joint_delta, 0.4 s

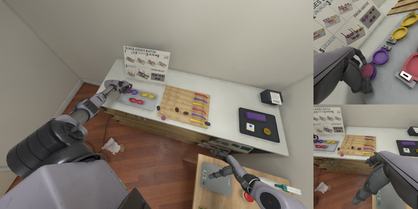R joints 9 31 117 -120 100 -158, 365 -174 1144, -43 37 -82, 90 28 -34, 96, tips 15 -12 123, 26 105 124, 5 106 125, -16 106 122, -40 102 103. L joints 4 42 53 67 -33 -30, 395 638 846, 0 -3 -100, -99 -16 0, 21, tips 15 -22 108, 23 -71 110, 5 -44 64, -12 -42 57, -28 -40 51. Torso joints 716. Base. Head 46 65. Camera 202 43 1727, 29 30 -91, 71 -70 0

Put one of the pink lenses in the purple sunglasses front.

Rt500500500i500500500r500500500 L524498461539490453485t501495499i500504499m500500500r500500501l500500500 B500500500
